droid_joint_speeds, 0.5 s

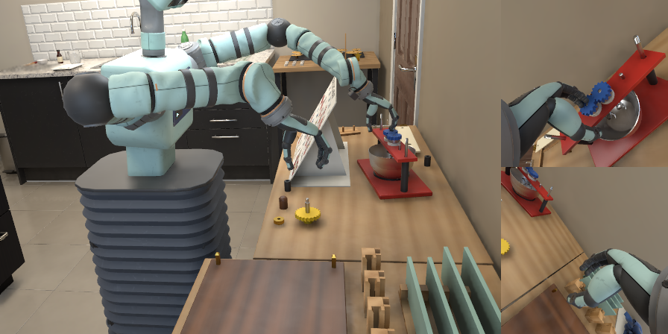R joints 34 104 -23 119 106 -61 43, 450 -369 253, 0 0 -100, 98 20 0, 46, tips 12 10 105, 20 68 106, 5 69 105. L joints 105 43 -109 74 90 -56 88, 660 151 162, 0 1 -100, -99 -13 -1, 50, tips 13 -8 104, 20 -70 105, 5 -71 105. Torso joints 264. Base. Camera 489 -1271 605, -15 92 -36, 99 14 -7

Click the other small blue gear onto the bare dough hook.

[0.03, -0.06, -0.01, -0.02, -0.01, -0.06, 0.02, 0.42, 0.000, 0.000, 0.000, 0.000, 0.000, 0.000, 0.000, 0.000, 0.000, -0.07, -0.05, -0.01, -0.07, -0.04, 0.05, -0.01, 0.38, 0.000, 0.000, 0.000, 0.000, 0.000, 0.000, 0.000, 0.000, 0.000, -0.001, 0.000, 0.000, 0.000]
